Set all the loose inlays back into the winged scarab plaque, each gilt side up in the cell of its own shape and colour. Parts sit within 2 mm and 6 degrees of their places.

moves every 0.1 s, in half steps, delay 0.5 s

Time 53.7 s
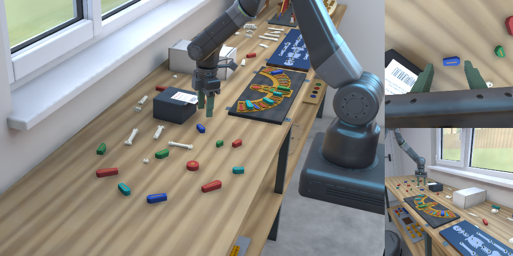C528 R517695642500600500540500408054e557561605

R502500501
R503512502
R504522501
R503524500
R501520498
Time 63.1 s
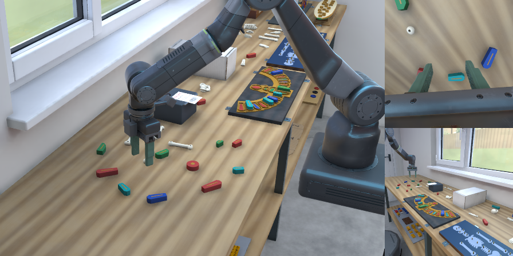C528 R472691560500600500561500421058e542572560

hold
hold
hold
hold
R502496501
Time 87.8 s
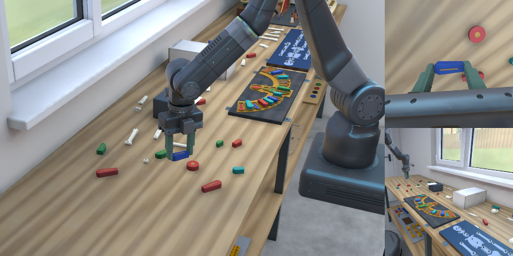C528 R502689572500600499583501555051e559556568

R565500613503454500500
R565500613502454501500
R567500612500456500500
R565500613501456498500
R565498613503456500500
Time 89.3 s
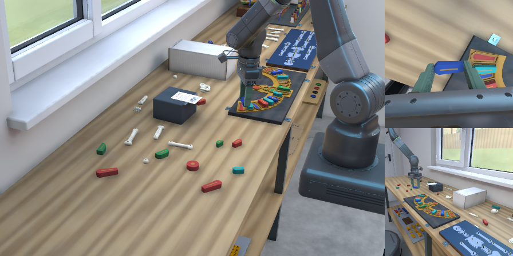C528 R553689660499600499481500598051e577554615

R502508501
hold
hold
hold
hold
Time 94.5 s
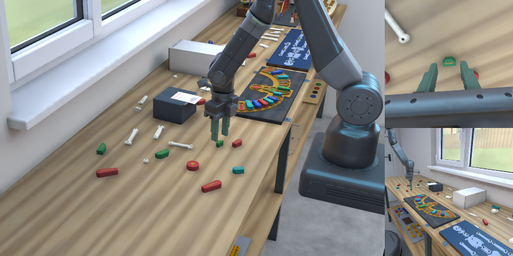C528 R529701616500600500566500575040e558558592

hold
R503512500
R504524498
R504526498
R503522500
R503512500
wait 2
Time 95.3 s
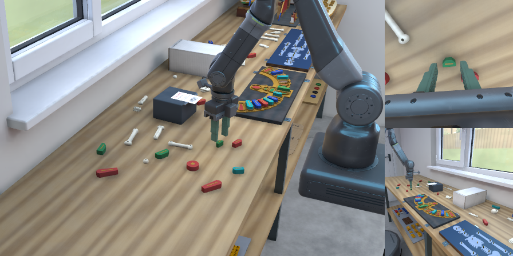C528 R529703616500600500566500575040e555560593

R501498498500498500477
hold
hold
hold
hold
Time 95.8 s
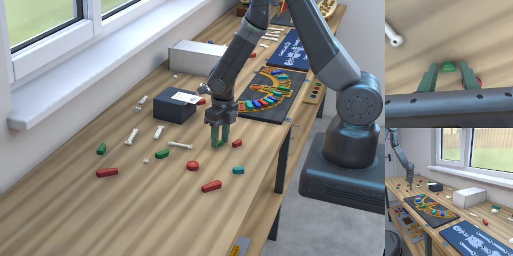C528 R529707616500600500566500575040e553562594

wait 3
R502478501
R504456505
R513432522
R523422542500498500500
R538438573500496500500
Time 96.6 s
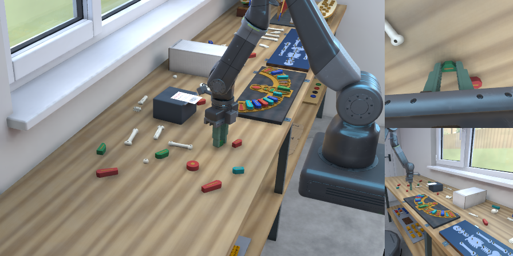C528 R529707616500600500565500576025e553562594

R549466599500494500500
R554488612501490498500
R555498613501488498500
R555500613501486498500
R555500613503486500500
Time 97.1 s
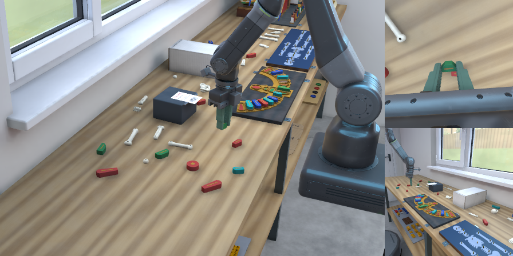C528 R534691625500600500564501577025e568552596

R555500613503486500500
R555502613501486498500
R555502613501486498500
R555502613502486501500
R555500613502486501500
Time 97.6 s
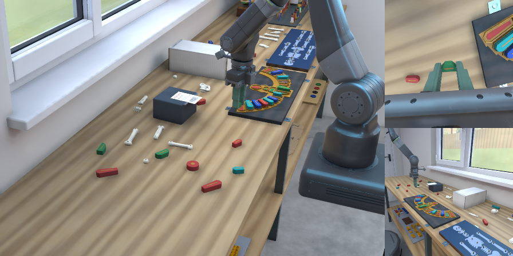C528 R547689653500600499556501583025e574553609

R557500612501486498500
R555500611501488498500
R553502609501490498500
R550512604503492500500
R545524591
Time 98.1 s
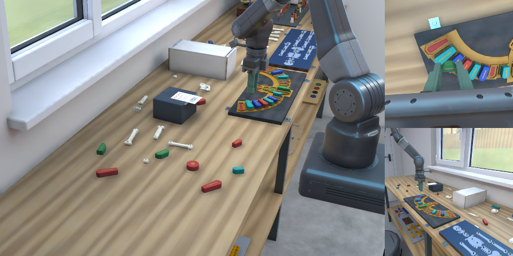C528 R561690684499600499545501589025e580558627

R532534561500498500500
R516536529
R504522508
R502506501503500500500
R501498498
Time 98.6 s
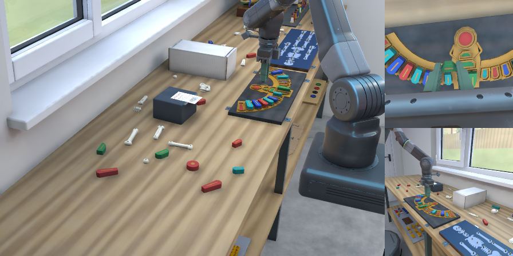C528 R575692714500600500536500593025e586568645

hold
hold
hold
R501496496
hold
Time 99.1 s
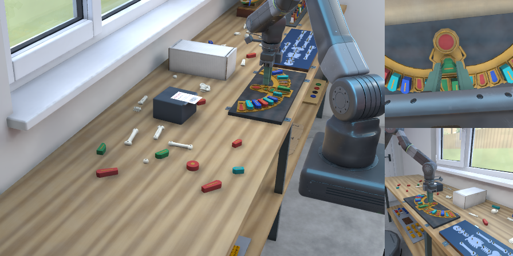C528 R578698720500600500535500594025e587576653

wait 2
R500514497
R500526497500498503500
R500526497
R501516498
R501508498
hold
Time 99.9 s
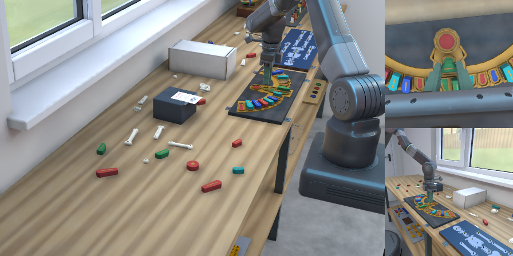C528 R578698720500600500535500594025e587575653

hold
R501500498500500500510
R501500498500500500509
hold
hold
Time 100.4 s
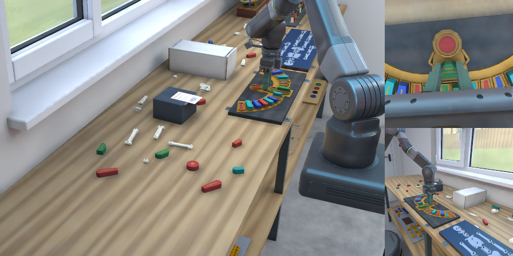C528 R578703720499600500535501594025e587578655

hold
hold
hold
R500498497
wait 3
R500478497
R490456493
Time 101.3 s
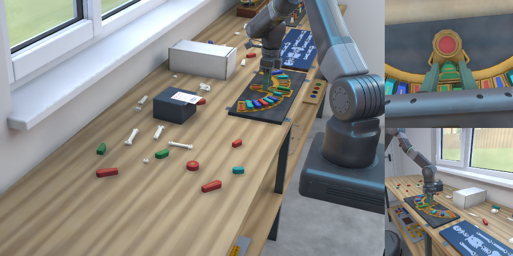C528 R578703720499600500535501594034e587578655

R458450479500506500500
R422458464500512500516
R397476454500524500500
R388490447500534500500
R385498444500538500500
R383498446500538500500
R383498446500540500500
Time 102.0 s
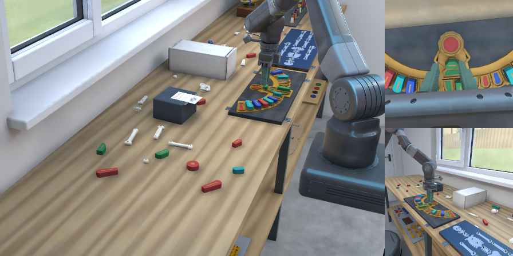C528 R571695717499600500538501593034e583573649

R385500447499540502500
R391512449499532502500
R405524454500524500500
R435536470500516500500
R468538483
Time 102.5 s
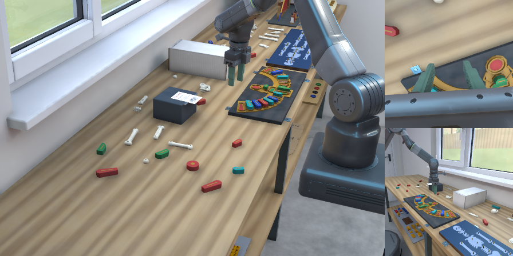C528 R544693704500600500562500579050e571572641

R490524493
hold
hold
hold
hold
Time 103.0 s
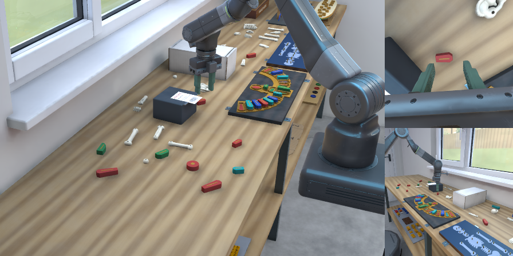C528 R517698692500600500581499559050e556578634

R502510501
R502522501500502500500
R502526501
R501520498
R501510498
R501502498
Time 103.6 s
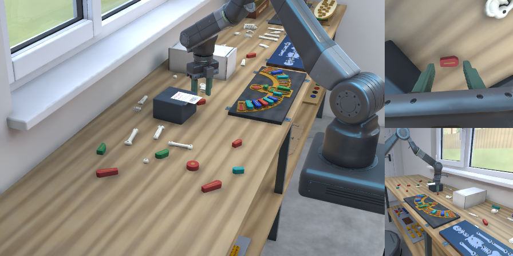C528 R516702692500600500581500559050e554580635

R501498498
R501498498500500500477
hold
hold
hold
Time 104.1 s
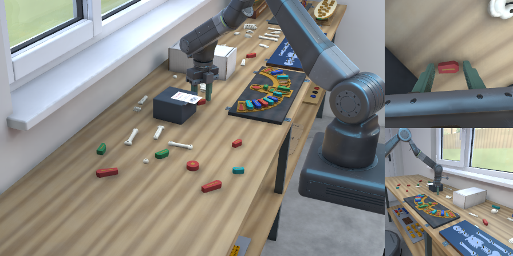C528 R516707692500600500581500558050e553583637

hold
hold
hold
hold
R502478497
R506454499
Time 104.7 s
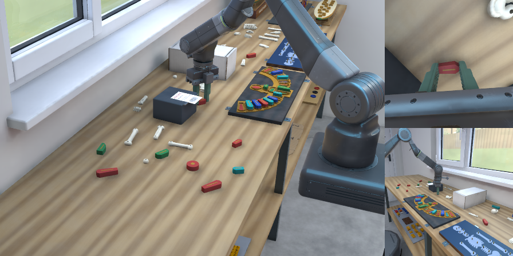C528 R516707692500600500581500558035e553583637

R526432509500504500500
R552426524500508500500
R581444538500516500500
R601470548500526500500
R613490552500532500500
R615496553500536500500
R615498553500538500500
R613500552501538498500
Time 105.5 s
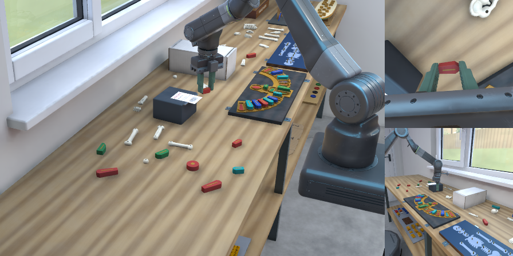C528 R524693696500600500584500554035e562574636

R613500552501538498500
R612498553500538500500
R614498555500536500500
R613500552501534498500
R607508550501526498500
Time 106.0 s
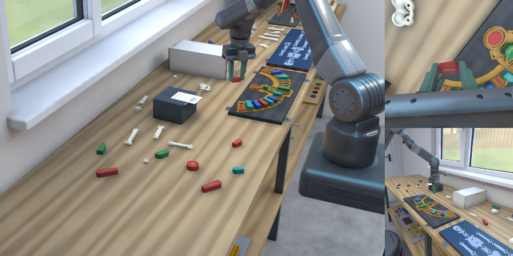C528 R554691711499600499597501525035e578572645

R597516544500518500500
R567528530500510500500
R536532515501504498500
R514522505
hold
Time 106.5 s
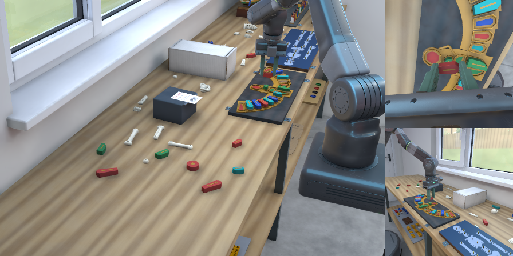C528 R584692726499600500600501492035e593575655

hold
hold
R498510496
R497522498
R497524498502500501500
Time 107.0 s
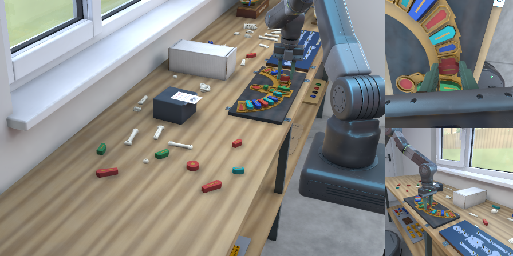C528 R597698732500600500599500485035e598580661

R498516499
hold
hold
R500498497
R500486497
R500484497
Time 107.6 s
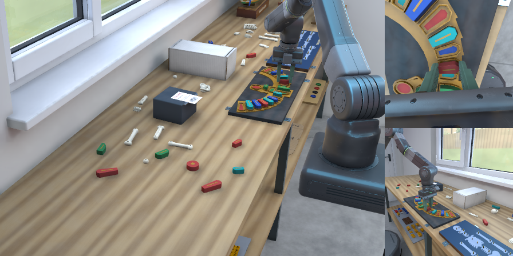C528 R596702732500600500599500485035e597582662

hold
hold
R501498498
hold
R503502500
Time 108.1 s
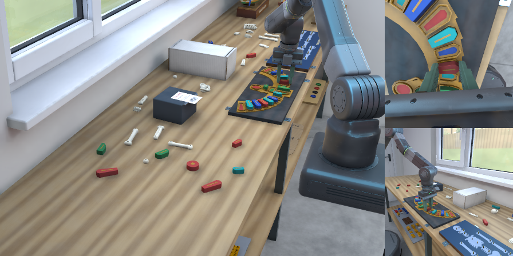C528 R596701732499600501599501485035e597582662

R503506500
R503510500
R501510498
hold
hold
R500500497500500500510
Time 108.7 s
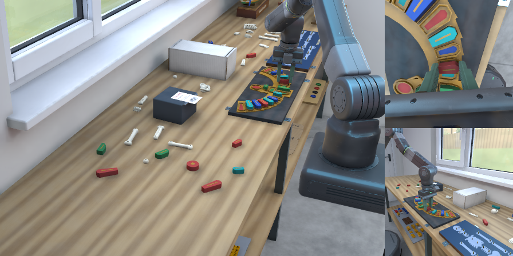C528 R597702733499600500599501485035e597582662

R500500497500500500509
hold
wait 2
R501498498
hold
hold
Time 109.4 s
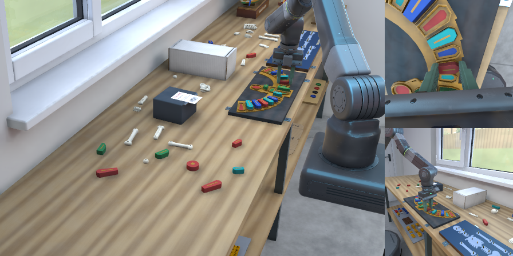C528 R597703733500600500599501485035e597583663

R500478497
R496458492
R477442473
R456440452500500500530
R435454430500498500500
R423474416
R418488409500496500500
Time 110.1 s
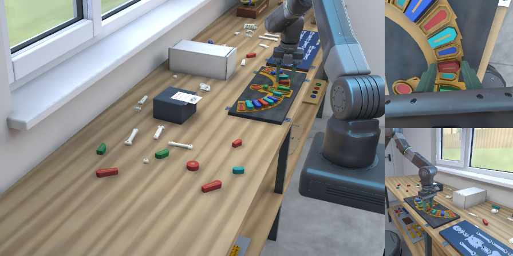C528 R596699732499600500599501485044e597580661

R416492408500494500500
R416492408500494500500
R416492408499494502500
R418492409499492502500
R418492409500490500500
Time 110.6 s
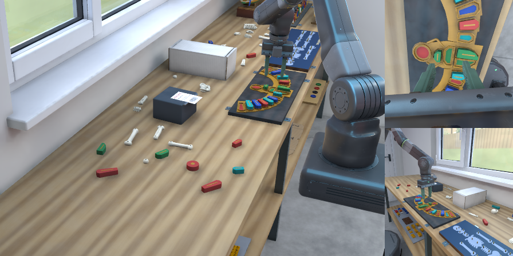C528 R581689716500600501599501486058e592569649

R418492409500490500500
R418492406499490502500
R418492409499490502500
R418492409500490500500
R418492409500490500500
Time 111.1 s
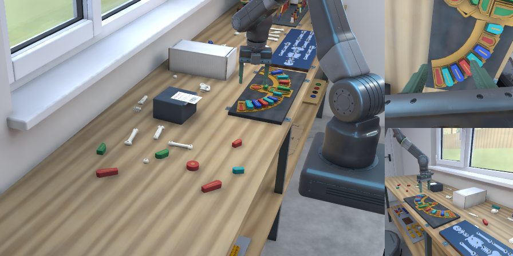C528 R559688691500600501600500493074e581561633

R416494408499490502500
R418496409497490500500
R418498409497490500500
R418502409499492502500
R418504409500492500500
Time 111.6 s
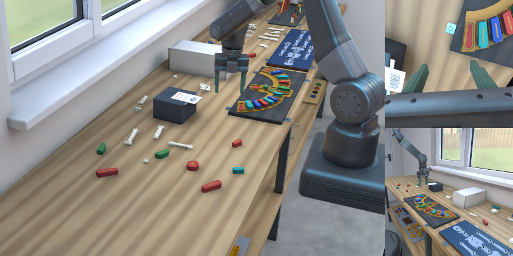C528 R534686664500600501600500504074e570557615

R417504411500490500500
R418504409499490502500
R418504409499490502500
R417504411499490502500
R417504411499490502500
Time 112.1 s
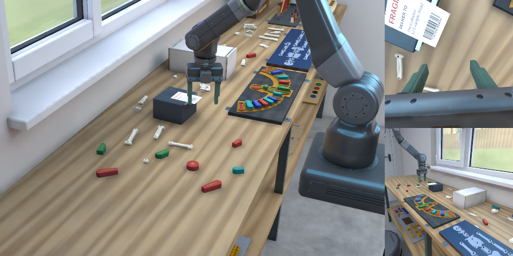C528 R514686642500600501599500511074e562557604

R417504411499490502500
R420504410500490500500
R420504410500492500500
R417504411499494502500
R417506411499494502500
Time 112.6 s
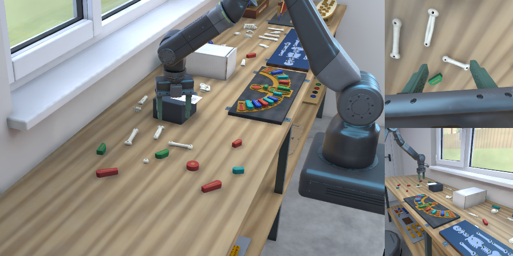C528 R491687617500600501598500521074e551562591

R418508412499494502500
R422512414499496502500
R428528422497496500500
R442544434
R464550461
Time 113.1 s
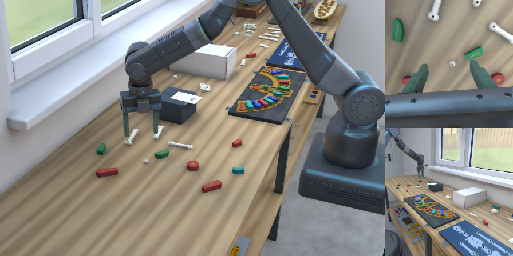C528 R466689590500600501596500529074e538574575

R485542484
R498524496
hold
hold
hold
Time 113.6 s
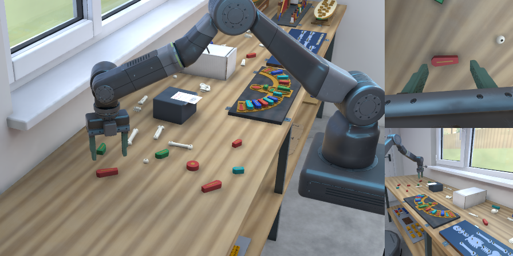C528 R449697571501600500595499531074e528587566

hold
hold
R502498504
R504498505
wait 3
R503510500502498501500
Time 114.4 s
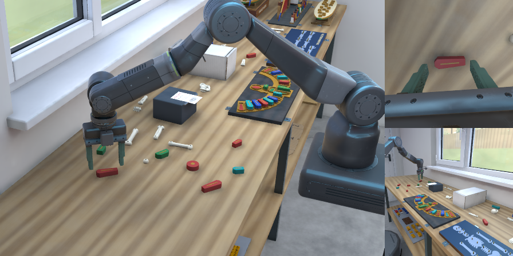C528 R448702570500600499595500531074e525592565

R503522500
R503526500
R503520500
R503510500
hold
hold
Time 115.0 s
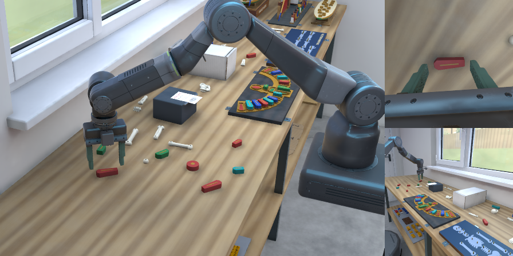C528 R448702571500600500595500532074e525592565

R503498502500500500477
hold
hold
hold
hold
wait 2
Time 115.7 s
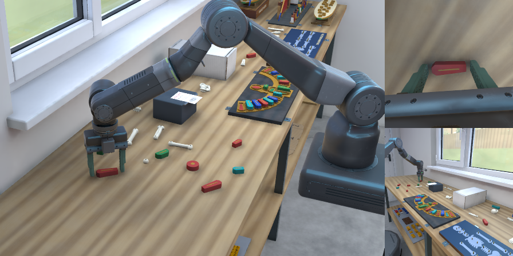C528 R448707570500600500595500532074e524594564

hold
R502478501
R505456504
R516432515500498500500
R532420531500496500500
R554434555500492500500
R572458574500486500500
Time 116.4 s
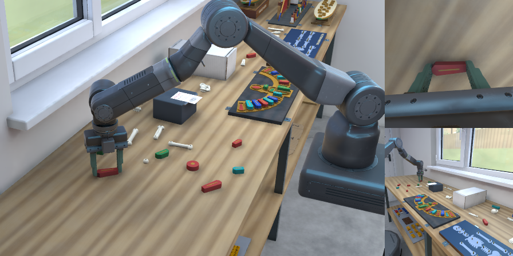C528 R448707570500600500595500532059e524594565

R582480584500480500500
R584492588501474498500
R586498589501470498500
R586498589500468500500
R586498589500466500500
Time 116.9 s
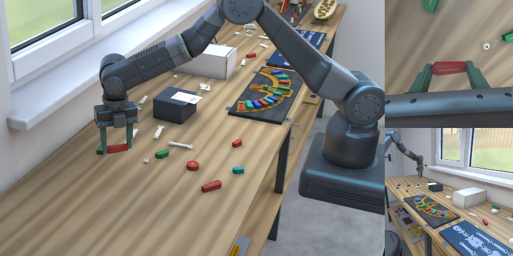C528 R457691579499600500593500537059e532581569

R584498588501464498500
R586498586501464498500
R586498586501466498500
R586498586500466500500
R586500586500466500500
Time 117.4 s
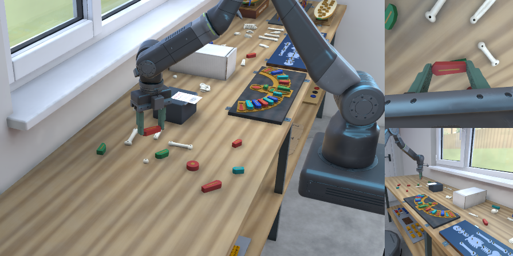C528 R482689606499600500578501563059e545566584

R586498586503464500500
R584498588503464500500
R584498588501466498500
R584498588501466498500
R586498586501466498500
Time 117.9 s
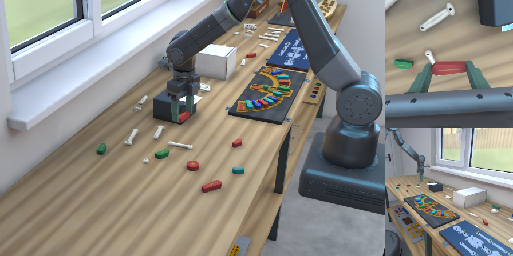C528 R502689627500600499556501583059e553561594

R586498586500468500500
R586500586500474500500
R584502585503478500500
R578512580503484500500
R568524570501490498500
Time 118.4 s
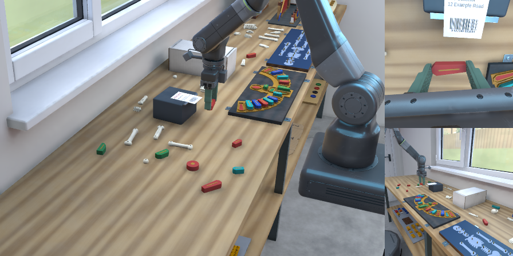C528 R525689651500600500526500596059e563558608

R544534545501494498500
R522536521
R508522503
R503506500
hold
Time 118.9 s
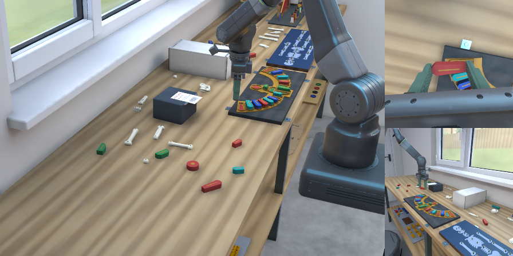C528 R548692676500600500505500600059e573560625

hold
hold
hold
R499498494
hold
